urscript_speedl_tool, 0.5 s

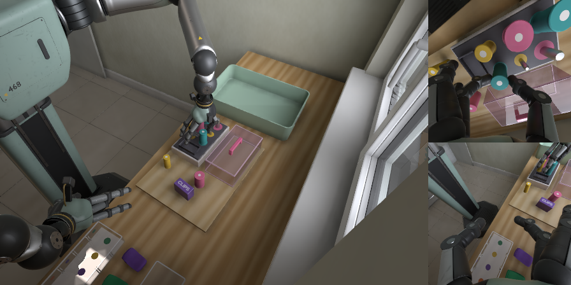R -303 670 359, -2 63 78, 100 -1 3, 52, tips 0 -35 145, 23 103 129, 0 34 146, -23 101 131. L -12 803 722, -3 100 -1, 89 3 45, 26, tips 0 23 144, 23 -79 145, 0 -21 146, -23 -78 145. Base. Camera 923, 3 77 64, 100 -4 0

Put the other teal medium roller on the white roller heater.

speedl(in_tool([0.000, 0.000, 0.000, 0.00, 0.00, 0.00]), a=5) # right
rq_move(147) # right
set_thumb([0.000, 0.000, 0.000]) # right
set_index([0.000, 0.000, 0.000]) # right
set_middle([0.000, 0.000, 0.000]) # right
set_ring([0.000, 0.000, 0.000]) # right
speedl(in_tool([0.000, 0.000, -0.007, 0.00, 0.00, 0.00]), a=5) # left
rq_move(194) # left
set_thumb([0.000, 0.021, 0.004]) # left
set_index([0.000, 0.000, 0.000]) # left
set_middle([0.000, -0.028, 0.007]) # left
set_ring([0.000, 0.000, 0.000]) # left
set_base([0.000, 0.000, 0.000])
